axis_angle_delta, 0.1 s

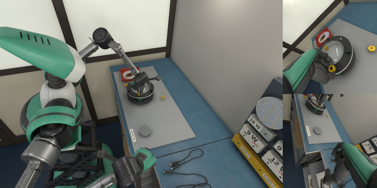R 362 -381 955, 1 0 -100, 71 70 1, 30, tips 16 16 107, 16 78 107, 6 43 74, -10 40 66, -21 39 60. L 492 100 907, 0 1 -100, -8 -100 -1, 21, tips 15 -28 124, 24 -63 126, 6 -66 126, -10 -40 66, -21 -39 59. Base. Camera 295 -664 1605, 19 72 -67, 96 -27 -1

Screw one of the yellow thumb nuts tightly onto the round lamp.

right position: 0.0 0.0 0.0; gripper: 3.0; thumb: 0.0 -0.1 0.1; index: 0.0 0.1 0.0; middle: 0.0 0.0 0.0; little: 0.0 0.0 0.0
left position: -0.1 -0.1 0.0; rotation: 0.00 0.00 -1.00 29.5; gripper: 0.4; thumb: 0.1 -1.1 -0.3; index: -0.1 0.5 -0.2; middle: 0.0 0.8 -0.3; ring: 0.0 0.0 -0.3; little: 0.0 0.0 -0.2
base: 0.0 0.0 0.0
